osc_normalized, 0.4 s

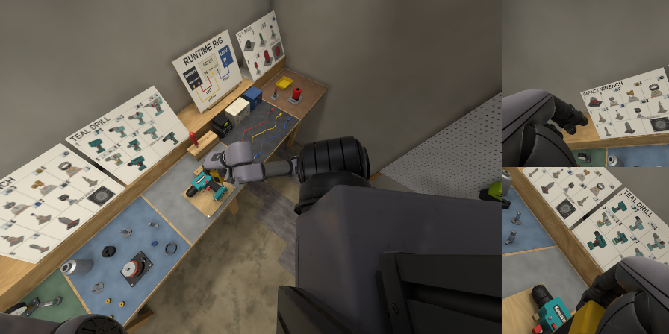R 350 -346 1084, 6 -3 -100, 99 -13 6, 35, tips 15 23 124, 23 73 126, 5 74 126, -13 74 121, -32 66 109. L 620 -50 1498, 0 0 -100, -100 0 0, 96, tips 15 12 123, 26 -105 124, 5 -106 125, -16 -106 122, -40 -102 103. Base. Head -83 62. Camera 168 -63 1723, 6 -46 -89, -99 -12 0

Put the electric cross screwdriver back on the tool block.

[0.003, -0.002, 0.034, 0.000, 0.000, 0.000, 0.58, -0.022, 0.001, -0.001, 0.000, 0.006, 0.000, 0.000, 0.000, 0.000, 0.000, 0.000, 0.000, 0.000, 0.000, 0.000, 0.000, 0.000, 0.000, 0.000, 0.000, 0.000, -1.00, 0.000, 0.000, 0.000, 0.000, 0.000, 0.000, 0.000, 0.000, 0.000, 0.000, 0.000, 0.000, 0.000, 0.000, 0.000, 0.000, 0.000, 0.000, 0.000, 0.000]
